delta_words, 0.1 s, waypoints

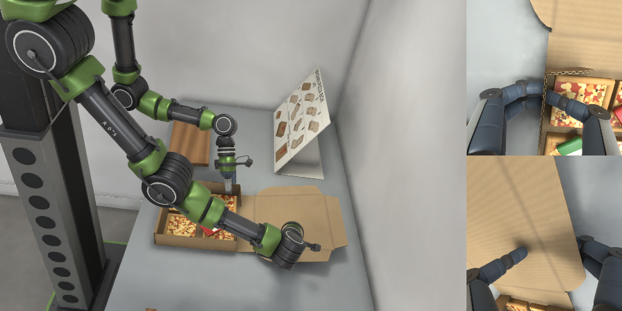R 263 983 733, 15 94 31, -27 34 -90, 47, tips 0 -32 129, 12 31 131, -12 33 131. L 82 976 979, 18 98 -1, -6 0 -100, 0, tips 0 7 128, 12 -8 130, -12 -7 130. Base. Camera 1828, 6 64 76, 100 -9 0

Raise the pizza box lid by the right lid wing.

R right 0 cw 1 tipleft 1 close 2t500500500i500500500m500495499 L down 1 near 1 tipaway 0t500502500i500498500m500498500 B500500500
